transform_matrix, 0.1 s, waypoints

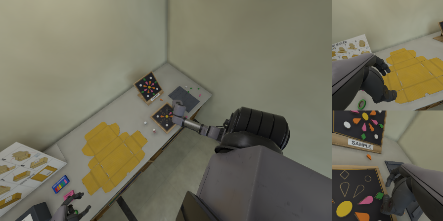R 339 -452 808, 2 1 -100, 49 -87 0, 13, tips 15 25 108, 22 61 110, 5 44 65, -12 42 57, -28 39 52. L 440 282 1013, -7 -34 -94, -98 18 1, 50, tips 15 -14 124, 23 -79 125, 5 -79 125, -11 -41 66, -27 -38 59. Base. Head -60 65. Camera 190 -53 1660, 21 -37 -90, -87 -50 0
right matrix: 0.872 0.489 0.020 0.339 0.489 -0.872 0.009 -0.452 0.022 0.002 -1.000 0.808; gripper: 0.013; thumb: 0.015 0.025 0.108; index: 0.022 0.061 0.110; middle: 0.005 0.044 0.065; ring: -0.012 0.042 0.057; little: -0.028 0.039 0.052
left matrix: -0.167 -0.984 -0.066 0.440 -0.924 0.180 -0.336 0.282 0.343 0.005 -0.939 1.013; gripper: 0.050; thumb: 0.015 -0.014 0.124; index: 0.023 -0.079 0.125; middle: 0.005 -0.079 0.125; ring: -0.011 -0.041 0.066; little: -0.027 -0.038 0.059
base: 0.000 0.000 0.000
head: -1.050 1.130

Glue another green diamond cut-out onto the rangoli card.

right matrix: 0.910 0.412 0.051 0.335 0.410 -0.911 0.033 -0.478 0.061 -0.009 -0.998 0.815; gripper: 0.021; thumb: 0.015 0.018 0.108; index: 0.023 0.070 0.110; middle: 0.005 0.043 0.070; ring: -0.012 0.042 0.060; little: -0.027 0.037 0.056
left matrix: -0.169 -0.983 -0.069 0.440 -0.920 0.183 -0.347 0.281 0.354 0.005 -0.935 1.013; gripper: 0.051; index: 0.023 -0.078 0.125; middle: 0.005 -0.080 0.125; ring: -0.012 -0.040 0.064; little: -0.027 -0.038 0.058
base: 0.000 -0.001 0.000
